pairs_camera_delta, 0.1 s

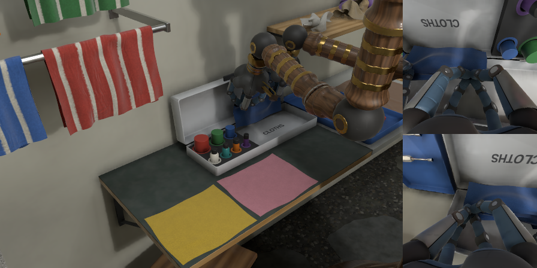R 292 -176 1493, -4 49 87, -99 -14 3, 0, tips 0 -6 182, 13 0 171, 1 7 182, -11 2 173. L 153 -115 1408, -14 55 82, -15 81 -57, 6, tips 0 13 174, 11 2 173, 0 -12 173, -14 1 173. Base. Camera 1541, -5 -85 -52

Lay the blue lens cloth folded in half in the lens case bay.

R: position x=+0 y=+2 z=+1 rotation rx=+0.1 ry=+0.1 rz=+0.0 thumb thumb_x=+0 thumb_y=+27 thumb_z=-16 index index_x=-10 index_y=+0 index_z=-6 middle middle_x=-1 middle_y=-37 middle_z=-24 ring ring_x=+17 ring_y=-1 ring_z=-11 | L: position x=+0 y=+2 z=+1 grip=-6 thumb thumb_x=+0 thumb_y=-9 thumb_z=-6 index index_x=-15 index_y=-2 index_z=-10 middle middle_x=+0 middle_y=+17 middle_z=-11 ring ring_x=+18 ring_y=+0 ring_z=-11 | base forward=+0 left=+0 turn_left=+0.0
